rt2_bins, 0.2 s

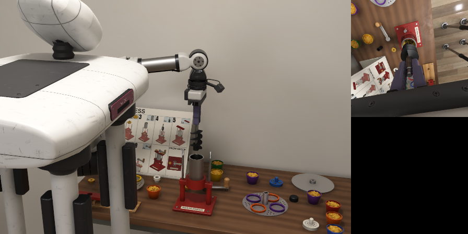R 660 -254 351, 0 0 -100, -100 2 0, 13. Base. Camera -791 -505 874, 92 21 -33, 23 -97 1

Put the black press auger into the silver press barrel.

0 128 126 121 128 128 128 255 128 128 128
